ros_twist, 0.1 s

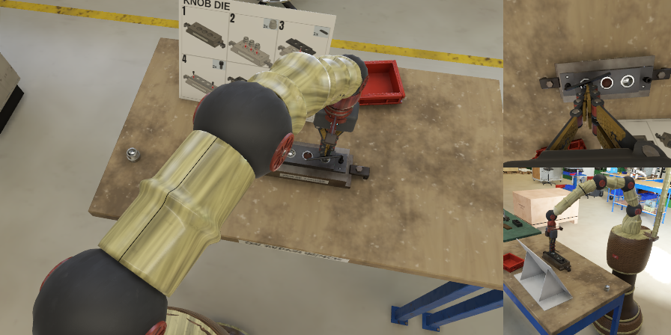R 636 -299 87, 0 0 -100, 10 99 0, 0. Base. Camera 89 -196 968, 47 8 -88, 13 -99 -2

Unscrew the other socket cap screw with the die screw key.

twist: {linear: {x: -0.153, y: -0.110, z: 0.002}, angular: {x: 0.03, y: 0.04, z: 0.25}}
gripper: {position: 0.000}
cmd_vel: {linear: {x: 0.000, y: 0.000}, angular: {z: 0.00}}
